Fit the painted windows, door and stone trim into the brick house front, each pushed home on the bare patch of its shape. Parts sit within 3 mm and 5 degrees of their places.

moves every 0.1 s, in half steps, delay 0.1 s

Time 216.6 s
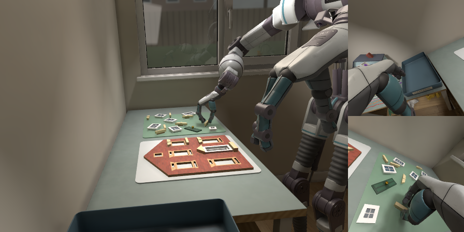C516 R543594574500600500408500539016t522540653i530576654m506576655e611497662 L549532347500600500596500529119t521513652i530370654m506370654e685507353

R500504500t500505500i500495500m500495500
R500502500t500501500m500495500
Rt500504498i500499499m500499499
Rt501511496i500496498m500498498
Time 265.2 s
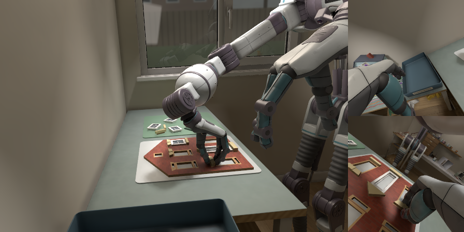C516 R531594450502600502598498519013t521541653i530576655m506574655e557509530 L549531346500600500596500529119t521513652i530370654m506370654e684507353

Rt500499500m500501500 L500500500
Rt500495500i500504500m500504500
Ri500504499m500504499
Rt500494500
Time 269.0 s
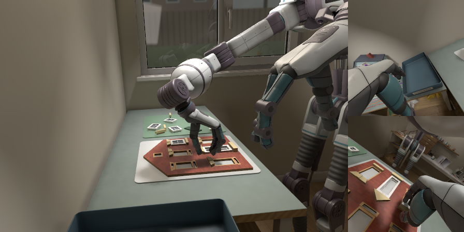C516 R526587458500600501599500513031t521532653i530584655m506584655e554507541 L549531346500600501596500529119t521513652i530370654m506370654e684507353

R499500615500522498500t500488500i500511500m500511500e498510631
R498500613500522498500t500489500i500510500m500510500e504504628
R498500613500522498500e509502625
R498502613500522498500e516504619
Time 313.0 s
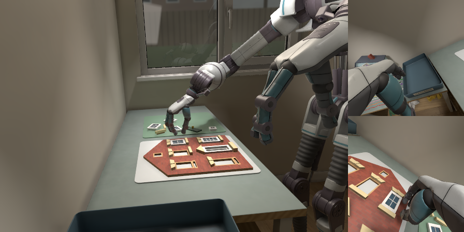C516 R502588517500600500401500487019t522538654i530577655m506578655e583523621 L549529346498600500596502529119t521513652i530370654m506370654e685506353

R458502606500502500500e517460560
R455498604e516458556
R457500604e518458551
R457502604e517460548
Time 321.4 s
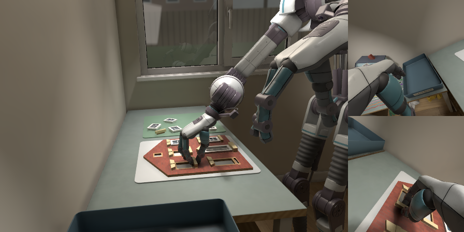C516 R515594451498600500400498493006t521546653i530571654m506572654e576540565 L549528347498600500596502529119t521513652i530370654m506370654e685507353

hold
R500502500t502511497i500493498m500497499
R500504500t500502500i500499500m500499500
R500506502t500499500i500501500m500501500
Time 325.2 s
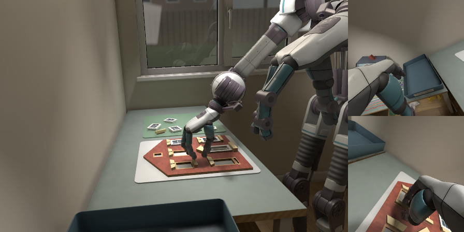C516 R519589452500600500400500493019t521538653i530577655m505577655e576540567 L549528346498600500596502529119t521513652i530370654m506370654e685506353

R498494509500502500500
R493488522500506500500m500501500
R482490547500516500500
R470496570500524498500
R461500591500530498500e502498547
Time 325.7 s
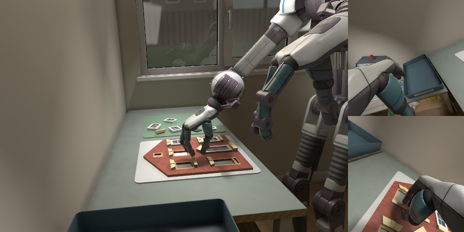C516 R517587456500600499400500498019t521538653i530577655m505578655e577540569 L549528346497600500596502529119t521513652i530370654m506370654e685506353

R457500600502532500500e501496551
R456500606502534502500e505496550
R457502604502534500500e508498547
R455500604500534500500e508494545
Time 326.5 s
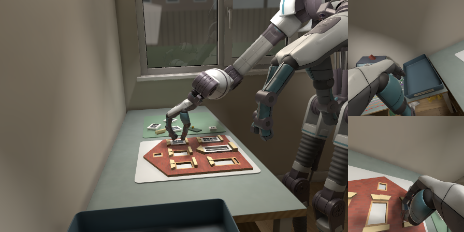C516 R500587497500600500410501543019t521538653i530577655m505578655e579538589 L549528346498600500596502529119t521513652i530370654m506370654e685506353

R455498604502534502500e503490534
R456500606502534500500e503490530
R456502606502534500500e502490528
R455500604500534500500e499490525
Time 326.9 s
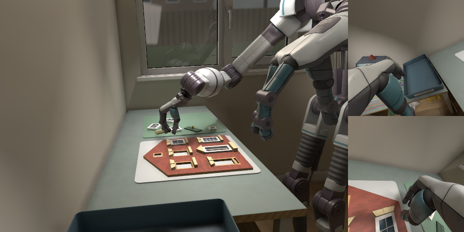C516 R492587519500600500423500564019t521538653i530577655m505578655e580537596 L549528346498600500596502529119t521513652i530370654m506370654e685506353

R457500604502534500500e499488523
R463504592502530500500e498490517
R469504572502524502500e496492511
R480510548500516502500
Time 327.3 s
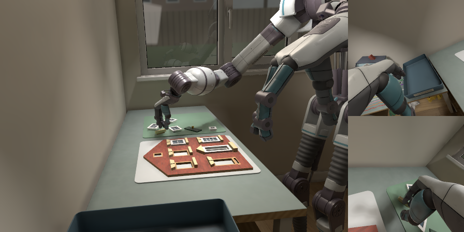C516 R483587540501600500440500580019t521538653i530577655m505578655e580534601 L549528346498600500596502529119t521513652i530370654m506370654e685506353

R491514525500508500500 L500502500
R495508507
hold
hold
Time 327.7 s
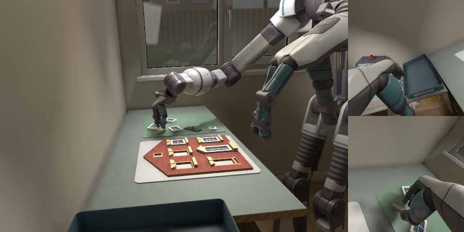C516 R480589546500600500446501584019t521538653i530577655m505578655e580534602 L549528346498600500596502529119t521513652i530370654m506370654e685506353

R500500500
hold
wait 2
R500506500
R498514500502502500500
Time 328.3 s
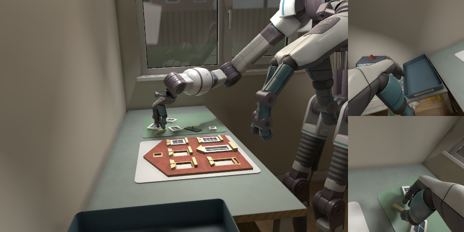C516 R480590546500600500446500584019t521538653i530577655m505578655e580534602 L549528346498600500596502529119t521513652i530370654m506370654e685506353

R498520500
R498520498t500501500i500497500m500497500
R500518500500500502500t500505500i500494500m500494500
R500514500
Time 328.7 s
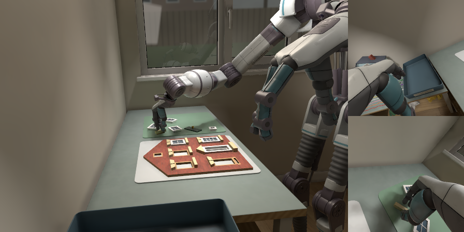C516 R480593546501600501447500585017t521539653i530576655m505577655e581535600 L549528346498600500596502529119t521513652i530370654m506370654e685506353

R500508500t500504500i500494499m500494499
R500504500t500504500i500494499m500494499
Rt500499500i500499500m500497500
Rt501507498i500497499m501499499
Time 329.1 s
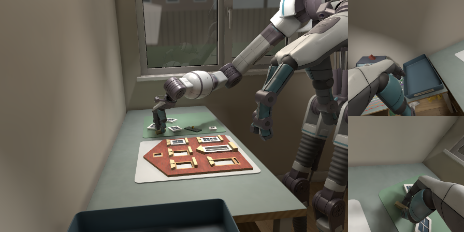C516 R480595546500600501447499585008t521542654i530570655m505570655e581536600 L549528346498600500596502529119t521513652i530370654m506370654e685506353

Rt502514495i500493497m501498498
Rt502519494i500489496m501496498
Rm500495498
hold
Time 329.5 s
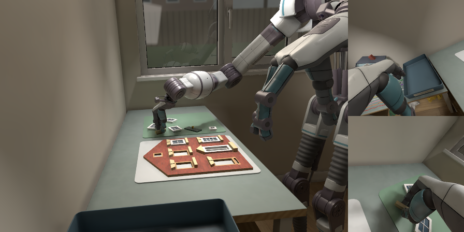C516 R480595546500600501447499585006t521544653i530570654m506571654e581536600 L549528346498600500596502529119t521513652i530370654m506370654e685506353

Rt502516495i499489496
hold
R500496500
R500482500
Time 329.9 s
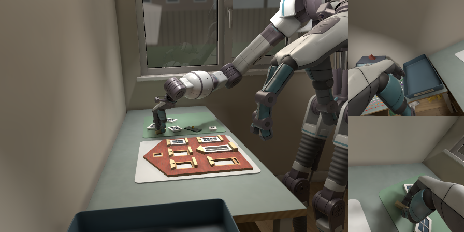C516 R480595546500600501447499585006t521544653i530570655m506571654e581536600 L549528346498600500596502529119t521513652i530370654m506370654e685506353

R502466498500498500500
R515454482500494500500
R533454464500488500500e498492511
R552468437500480500500e504500507
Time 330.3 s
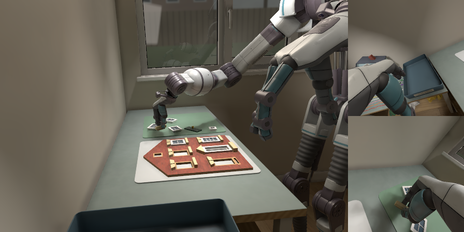C516 R482588544499600501444499583006t521544653i530570655m506571654e581535601 L549528346498600500596502529119t521513652i530370654m506370654e685506353

R565484422502474500500e510508500
R574500410502470500500e515518493
R572498410500470500500e512516491
R573500412500470500500e512516487
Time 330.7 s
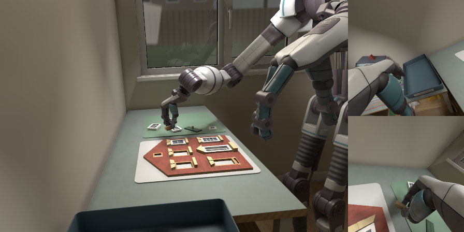C516 R495584528498600501430498571006t521544653i530570655m506571654e583536602 L549528346498600500596502529119t521513652i530370654m506370654e685506353

R573502412500470500500e511516485
R573502412500470500500e508516480
R573502412500470498500e505516478
R573502412500470498500e505514474
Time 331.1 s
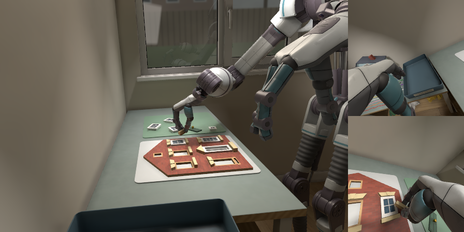C516 R509585510498600502417497555006t521544653i530570655m506571654e585539599 L549528347498600500596502529119t521513652i530370654m506370654e685506353

R573500412498472500500e504514472
R572500410498472500500e505514468
R575502412500470500500e504514464
R573500412500470500500e502512463
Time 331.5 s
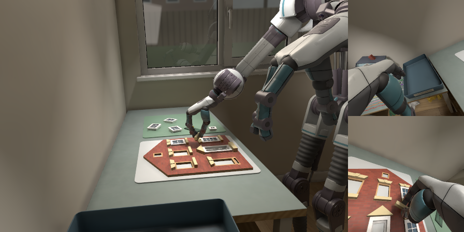C516 R526585490497600501406497534006t521544653i530570655m506571654e586543591 L549528346498600500596502529119t521513652i530370654m506370654e685506353

R573500412500470500500e502514461
R573502412500470500500e501514459
R573500412498470500500e502512454
R572500410498470500500e502510454
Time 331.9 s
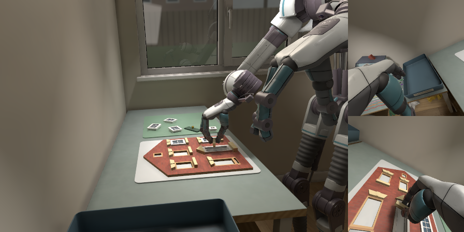C516 R539585474496600501401496516006t521544653i530570655m506571654e586545584 L549528346498600500596502529119t521513652i530370654m506370654e685506353

R571504415498472500500e504510452
R562514427500476498500e505512458
R545522445500480498500e506510470
R526528468e507508486
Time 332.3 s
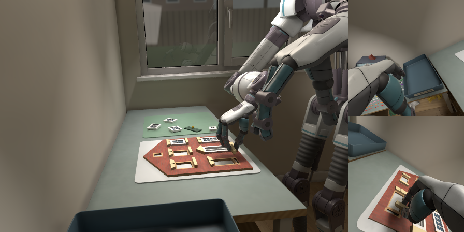C516 R552586457496600500400496498006t521544653i530570655m506571654e586547575 L549528346498600500596502529119t521513652i530370654m506370654e685506353

R511524485498494500500
R503514497498498500500
hold
hold
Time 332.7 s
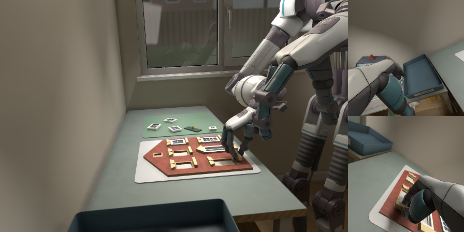C516 R555590454496600499400496494006t521544653i530570655m506571654e588548572 L549528346498600500596502529119t521513652i530370654m506370654e685506353

hold
hold
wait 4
R498498500
R498496500
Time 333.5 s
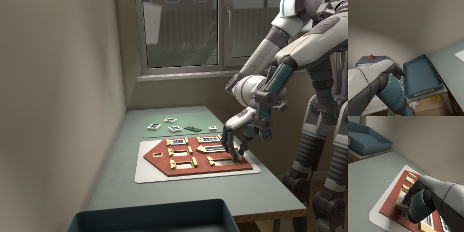C516 R555590454496600499400496494006t521544653i530570655m506571654e588548573 L549528346498600500596502529119t521513652i530370654m506370654e685506353

hold
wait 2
R502502498
R502506498
R502508498
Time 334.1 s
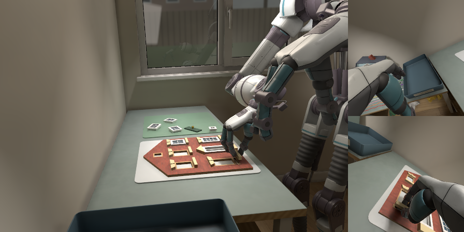C516 R555590454496600499400496494006t521544653i530570655m506571654e588548573 L549528346498600500596502529119t521513652i530370654m506370654e685506353

R498508500
R496508501
R496508501
R496506501
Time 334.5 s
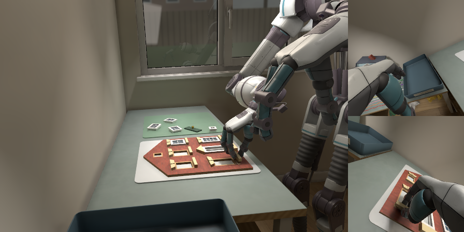C516 R554592454496600499400496494006t521544653i530570655m506571654e588549573 L549528346498600500596502529119t521513652i530370654m506370654e685506353

R496504501
R497506503
R500506502
R500506500
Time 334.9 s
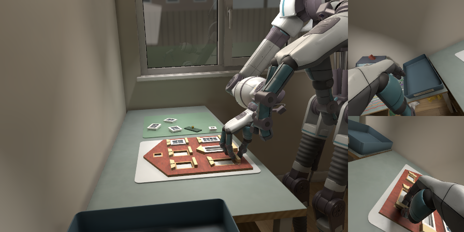C516 R554593454496600499400496494006t521544653i530570655m506571654e588549573 L549528346498600500596502529119t521513652i530370654m506370654e685506353

R500506500
hold
hold
hold
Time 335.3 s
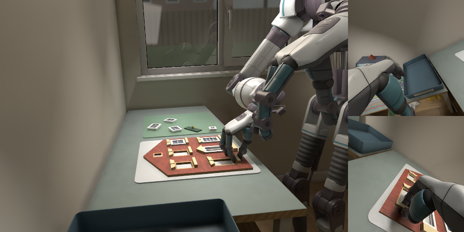C516 R554594454496600499400496494006t521544653i530570655m506571654e589549573 L549528346498600500596502529119t521513652i530370654m506370654e685506353

Rt501508498i500494498m500497499
R500500500t500501500i500499500m500499500
Rt500499500i500501500m500501500
hold
R500500500t500499500i500501500m500501500
R500498500i500501500m500501500
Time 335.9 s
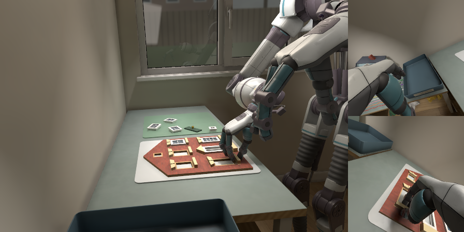C516 R554594454496600499400496494009t521542653i530572655m506572655e589549573 L549528346498600500596502529119t521513652i530370654m506370654e685506353

R500494498t500496500i500504500m500504500
R500490498t500496499
R500480500t500497500
R500472502t501500500i500502500m500502500
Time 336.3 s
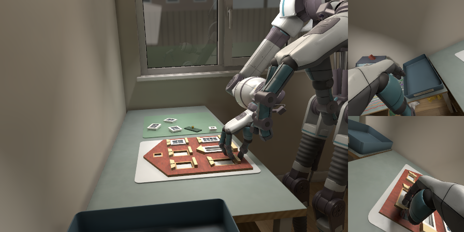C516 R554593454496600499400496494015t521540653i530575655m506575655e588549573 L549528346498600500596502529119t521513652i530370654m506370654e685506353

R500478500
hold
R500500500
hold
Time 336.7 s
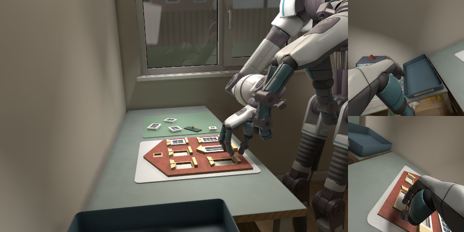C516 R554589454496600499400496494017t521539653i530577655m506577655e588548572 L549528346498600500596502529119t521513652i530370654m506370654e685506353

R500498502
R500492508e492494508
R498488521t500498501i500502500m500501500
R496488546500502500500t500494501i500505500m500505500
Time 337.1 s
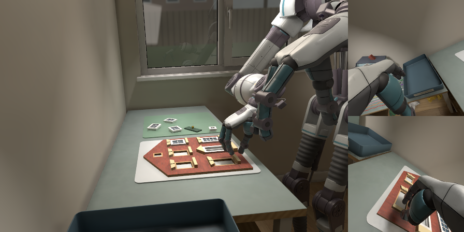C516 R554588455496600499400496494017t521539653i530577655m506577655e587548573 L549528346498600500596502529119t521513652i530370654m506370654e685506353

R495494569500502498500t500491500i500509500m500508500
R493500590500502498500t500489500i500511500m500511500e507486587
R492502602502504498500t500490500i500510500m500510500e507478597
R491500607t500493500e510474600
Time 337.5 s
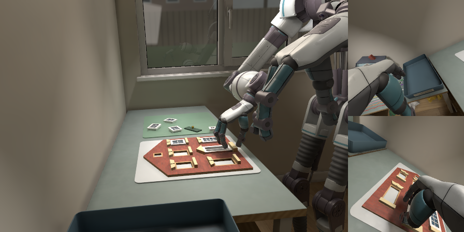C516 R553587470497600499400496495037t521529653i530587655m506587655e588546585 L549528346498600500596502529119t521513652i530370654m506370654e685506353

R492498604e514472601
R494502604502502498500e516468601
R492500604502504498500e518462598
R490498603500504498500e520456598
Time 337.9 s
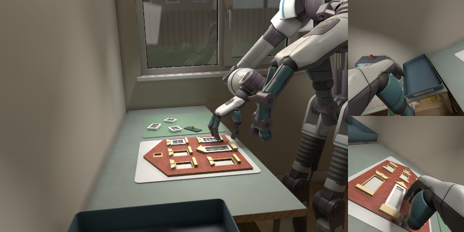C516 R551587492497600499400497497047t521525653i530591655m506591655e591541606 L549528346498600500596502529119t521513652i530370654m506370654e685506353

R492500604500504498500e524452597
R492502604e523448595
R492500604502502500500e525442593
R492500604502504498500e526436590
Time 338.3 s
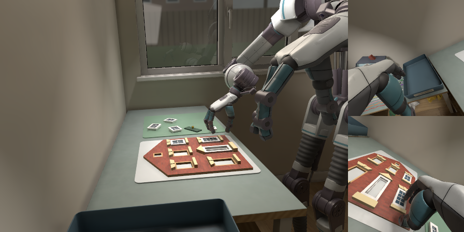C516 R550587513498600499400498499047t521524653i530591655m506592655e595531626 L549528346497600500596502529119t521513652i530370654m506370654e685506353

R490498605e528430588
R490498605e529424584
R494504602502502498500e529424577
R491502590500504500500e526430564
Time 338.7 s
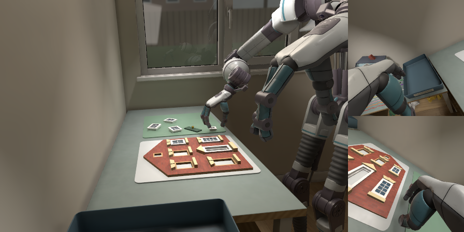C516 R548587534499600500400499501047t521524653i530591655m506592655e601517645 L549528347498600500596502529119t521513652i530370654m506370654e685506353

R496506573e521442549
R498512548
R497510523
R497506507
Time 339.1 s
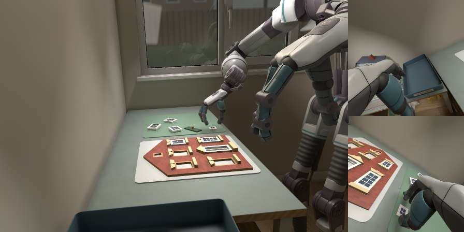C516 R548588548499600500400499503047t521524653i530591655m506592655e606505655 L549528347498600500596502529119t521513652i530370654m506370654e685506353

R498504502
hold
hold
hold
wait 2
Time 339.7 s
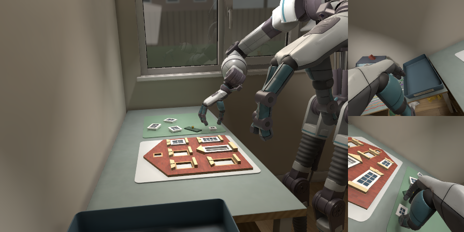C516 R547589548499600500400499503047t521524653i530591655m506592655e606504656 L549528346498600500596502529119t521513652i530370654m506370654e685506353

R500508500502502498500
R500516500
R500524500
R500526500t500503500i500498500m500498500
R502524500t500506500i500494500m500494500
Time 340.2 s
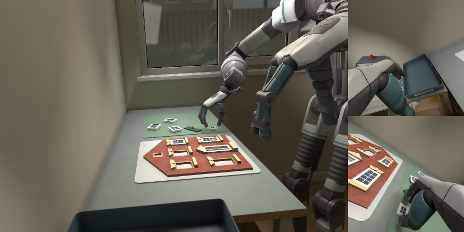C516 R547593548500600500400500504047t521524653i530591655m506592655e606507655 L549528346498600500596502529119t521513652i530370654m506370654e685506353

R502518500t500506500
R500510500t500505500i500494500m500494500
R500504500t500504500i500494500m500494500
Rt500501499i500498499m500499499
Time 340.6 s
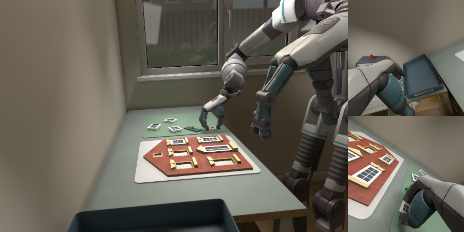C516 R547596548500600500400500504036t521530653i530586655m506586655e607508654 L549528346498600500596502529119t521513652i530370654m506370654e685506353

Rt501507499i500496499m500499499
Rt501512497i500494498m500498498
R500502500t501514497i500493498m500496499
Ri500491498m500495499
hold
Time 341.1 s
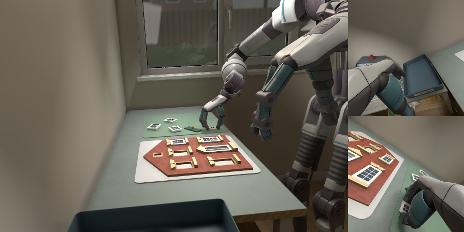C516 R548596548500600500400500503034t522531653i530584654m506585654e607508654 L549528346498600500596502529119t521513652i530370654m506370654e685506353

hold
R500484500
R498466498
R484452485
R470452468
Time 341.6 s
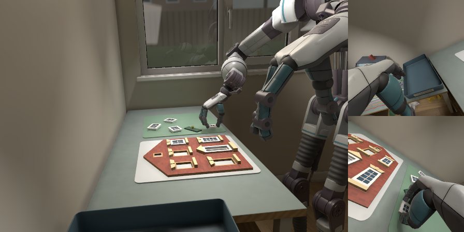C516 R547591548500600500400500503033t521531653i530584654m505585655e607507655 L549528346498600500596502529119t521513652i530370654m506370654e685506353

R451464443500498500500e460526458
R435482428500496500500
R427494420500496500500
R427500420500496498500
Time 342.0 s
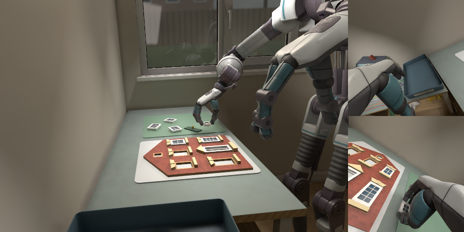C516 R536585536500600500400500502033t521531653i530584654m505585655e600511647 L549527346498600500596502529119t521513652i530370654m506370654e685506353

R427500420500496500500e448544421
R427498420e447536420
R427500420500498502500e451532419
R427498420498496502500e453528418
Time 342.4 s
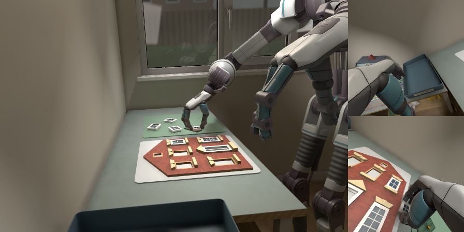C516 R522585520501600501400501500033t521531653i530584654m505585655e589521631 L549528347498600500596502529119t521513652i530370654m506370654e685506353

R429500419e455522418
R429504419500496500500
R426498418
R427502422500496502500
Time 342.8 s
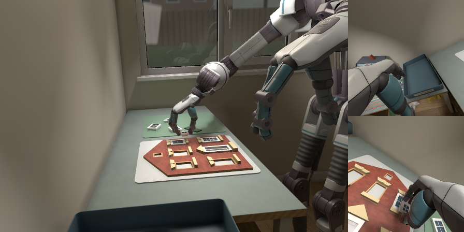C516 R506585503501600501400501497033t521531653i530584654m505585655e579525614 L549527346498600500596502529119t521513652i530370654m506370654e685506353

R429502421498496502500e461504415
R427500420498496502500e460498413
R427500420e461496408
R432506423500496500500e467496409
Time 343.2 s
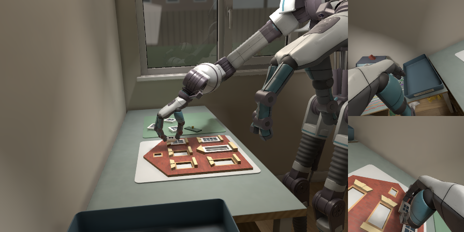C516 R491585487501600501400501494033t521531653i530584654m505585655e570526595 L549528346498600500596502529119t521513652i530370654m506370654e685506353

R440514433e476496419
R452520449498498502500e485496434
R473526471
R487522488
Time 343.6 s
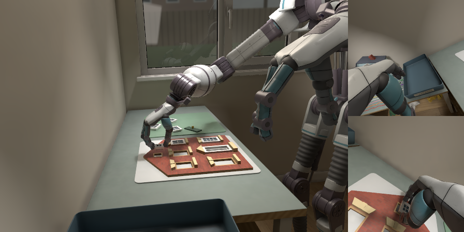C516 R480588474502600501400502493033t521531653i530584654m505585655e565525578 L549528346498600500596502529119t521513652i530370654m506370654e685506353

R498516500
hold
hold
R500500500
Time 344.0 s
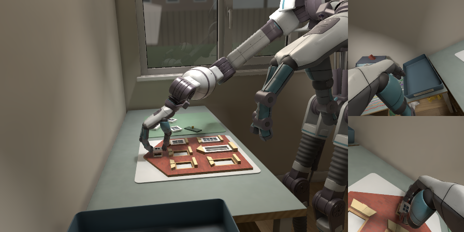C516 R479590474501600500400501492033t521531653i530584654m505584655e565526575 L549528347498600500596502529119t521513652i530370654m506370654e685506353

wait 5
R500504500
hold
hold
hold
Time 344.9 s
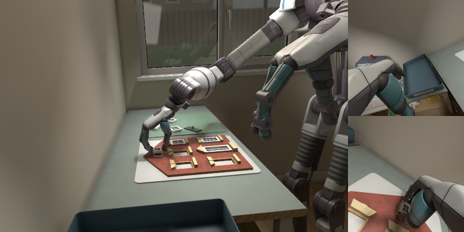C516 R479591474501600500400501493033t521531653i530584654m505584655e565526575 L549528346498600500596502529119t521513652i530370654m506370654e685506353

R500500500
R500504500
R500508500
R500510500
R500512500
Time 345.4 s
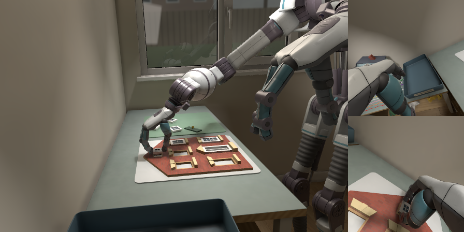C516 R479592474501600500400501493033t521531653i530584654m505584655e565526575 L549528346498600500596502529119t521513652i530370654m506370654e685506353

R500512500
R500510500
R500508500
R500508500
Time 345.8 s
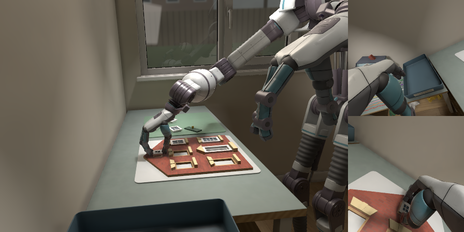C516 R479594473501600500400501492033t522531653i530584654m505584655e566527575 L549528346498600500596502529119t521513652i530370654m506370654e685506353

hold
hold
R500504500t501509498i499495499m501497499
R500502500t500503500i500498500m500499500
Rt500499500i500501500m500501500
